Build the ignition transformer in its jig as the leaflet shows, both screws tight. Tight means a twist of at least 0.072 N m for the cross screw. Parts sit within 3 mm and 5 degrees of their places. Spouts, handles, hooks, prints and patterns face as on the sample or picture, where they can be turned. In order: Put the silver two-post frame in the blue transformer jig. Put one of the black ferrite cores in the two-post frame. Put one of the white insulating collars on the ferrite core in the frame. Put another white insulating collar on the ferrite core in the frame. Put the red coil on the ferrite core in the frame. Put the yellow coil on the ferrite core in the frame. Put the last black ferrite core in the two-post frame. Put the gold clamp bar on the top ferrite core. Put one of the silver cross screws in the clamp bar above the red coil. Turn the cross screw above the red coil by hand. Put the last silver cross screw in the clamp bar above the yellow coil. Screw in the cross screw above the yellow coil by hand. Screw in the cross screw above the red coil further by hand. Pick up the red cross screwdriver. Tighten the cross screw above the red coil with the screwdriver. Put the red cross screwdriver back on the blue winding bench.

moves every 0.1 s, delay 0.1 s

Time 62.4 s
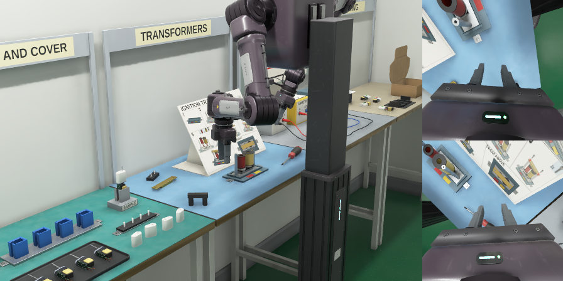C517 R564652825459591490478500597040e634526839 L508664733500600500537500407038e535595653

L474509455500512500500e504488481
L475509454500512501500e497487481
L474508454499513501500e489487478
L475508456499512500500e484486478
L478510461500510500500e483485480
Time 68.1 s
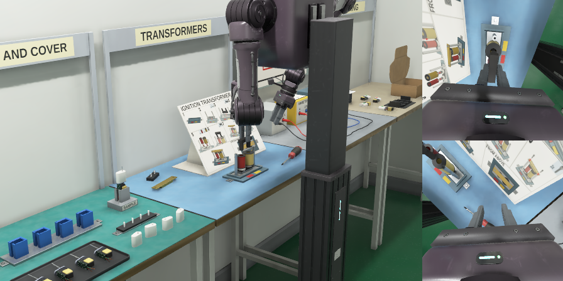C517 R564652825459591490478500597040e634526839 L530656772499600500578500438017e527603682

L500503498
hold
hold
hold
L500500498
L501504499501499499500
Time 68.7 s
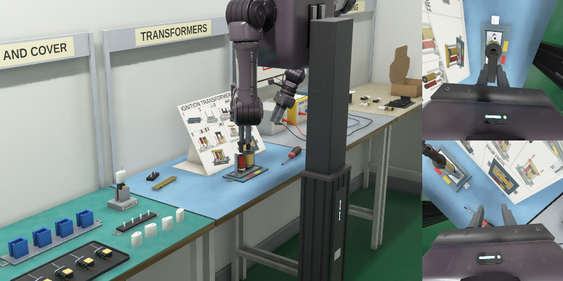C517 R564652825459591490478500597040e634526839 L530658772500600500578500438017e527603682

L501508499
L500508499
L500508499
L500512499
L500516499
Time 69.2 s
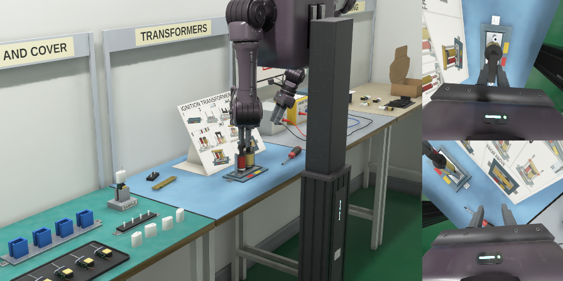C517 R564652825459591490478500597040e634526839 L530662772500600500579500439017e526603682

L500513499
L500508499500500500510
L501503498500500500509
hold
hold
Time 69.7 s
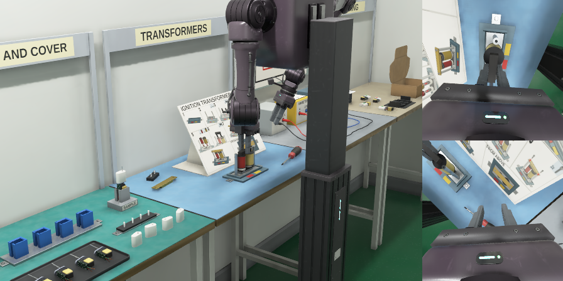C517 R564652825459591490478500597040e634526839 L530668772500600500579500439017e524603683

L500499499
L500494499
L499487499500500500519
L493478496500499500500
L484474493501498500500
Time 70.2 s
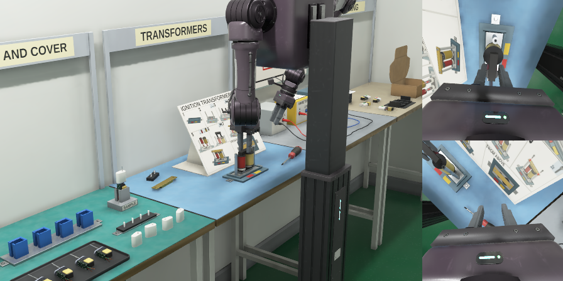C517 R564652825459591490478500597040e634526839 L530665772500600500579500438026e525603682

L469485487500498500500
L455500483500498500500
L449509481500497500500
L449511481
L449511481500498501500
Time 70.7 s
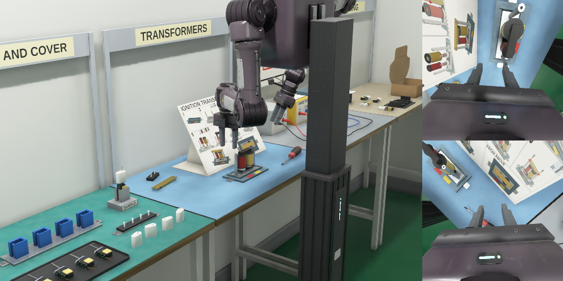C517 R564652825459591490478500597040e634526839 L511661766501600501581500442045e529603678

L450511481500497501500
L449511481500497500500
L449512481500498500500
L449511481500498501500
L449511480500497501500
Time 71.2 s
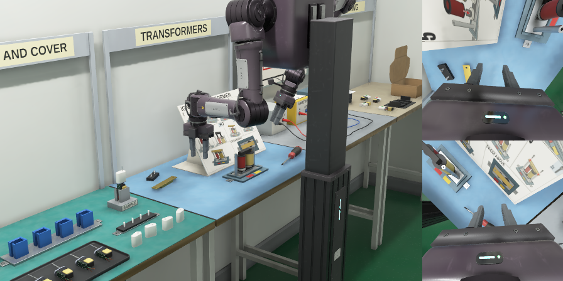C517 R564652825459591490478500597040e634526839 L483667756501600500584499446045e529603681

L449511481
L451512482500498500500
L460517485500497501500
L472522488
L485520493
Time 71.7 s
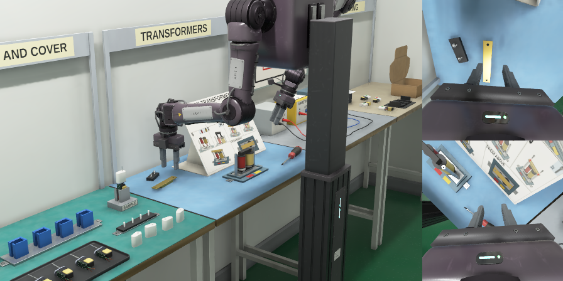C517 R563652825459591490478500597040e634526839 L456675747501600500586500450045e518603686

L495514497500499500500
L501507498
L501501499
hold
hold
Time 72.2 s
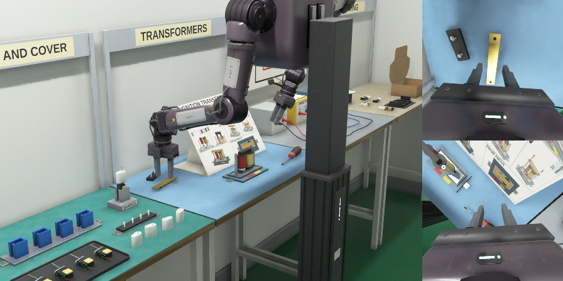C517 R564652825459591490478500597040e634526839 L453682746501600500587500451045e513603686

L500503499
L501507499
L501512498500500501500
L500515498
L501513499
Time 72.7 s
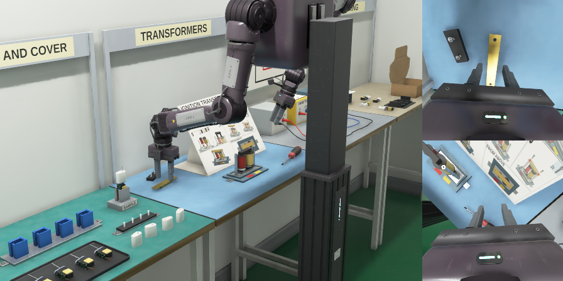C517 R563652825459591490478500597040e634526839 L453685746500600500587500451045e512602685

L501509499
hold
L500500499
L500499499501500500460
L500499499501500500460
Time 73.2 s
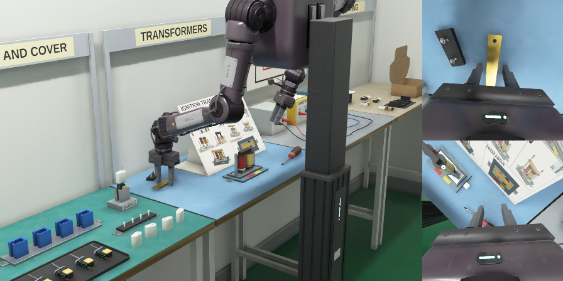C517 R563652825459591490478500597040e634526839 L453689746500600500587500451045e510602685

L500500499500500500460
hold
L500499499500500500470
hold
hold
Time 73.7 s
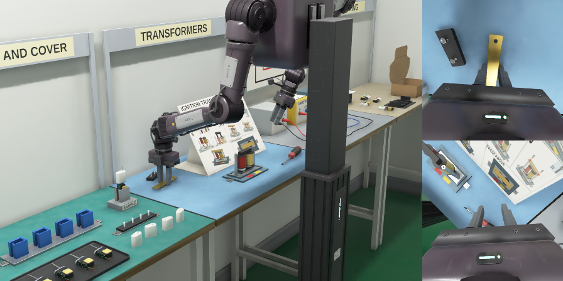C517 R563652825459591490478500597040e634526839 L453689746500600500587500451025e510602685

L501494499
L501487499
L502476500500501500500
L506465501500502500500
L515459504500502500500
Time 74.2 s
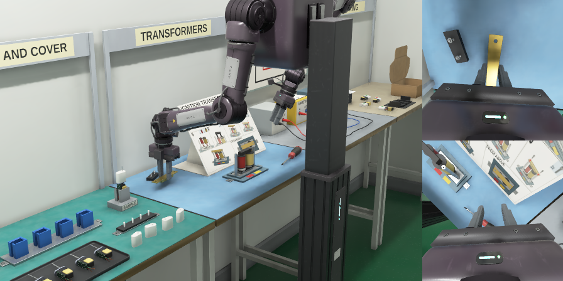C517 R563652825459591490478500597040e634526839 L453682746500600500586501450024e513602685

L525458507500503500500
L535464511500503500500
L543473513500503499500
L548483516
L549489516500502500500
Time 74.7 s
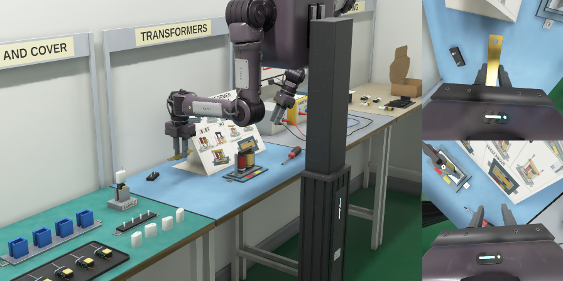C517 R564652825459591490478500597040e634526839 L471663752500600501584501445024e527603684

L550493516500502500500
L550494516500502499500
L550493517500503499500
L550493517
L550493517500502500500
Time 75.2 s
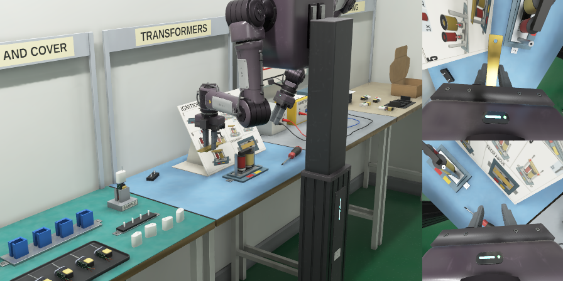C517 R563652825459591490478500597040e634526839 L499659762500600500582500442024e531603679

L550493516501502500500
L550493516501502500500
L547495515500502499500
L537502512500502499500
L525508508
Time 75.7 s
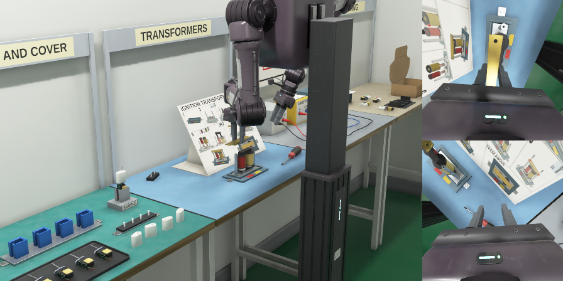C517 R564652825459591490478500597040e634526839 L525656771500600500579500439024e528603680

L513511503
L503510500
L499507498
L500503498
hold
